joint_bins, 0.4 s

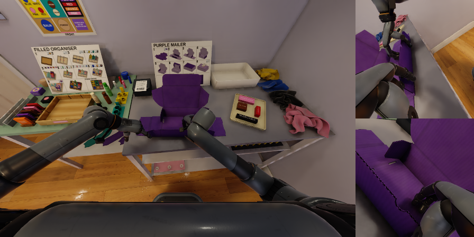R joints 12 27 -43 120 10 -82 40, 475 -57 22, -10 1 -99, 96 26 -10, 61, tips 17 8 124, 27 88 125, 6 82 124, -16 80 121. L joints 1 69 -20 130 85 -58 -39, 417 203 47, 2 -2 -100, -24 97 -3, 71, tips 17 13 122, 29 -105 123, 6 -44 75, -13 -41 66. Torso joints 603. Base. Head 0 53. Camera 122 0 591, 61 0 -79, 0 -100 0

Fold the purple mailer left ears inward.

128 128 128 128 128 128 128 158 128 128 128 128 128 128 128 128 128 128 128 128 154 109 112 104 113 129 145 189 128 128 128 128 128 128 128 128 128 128 128 128 128 128 128 128 128 128
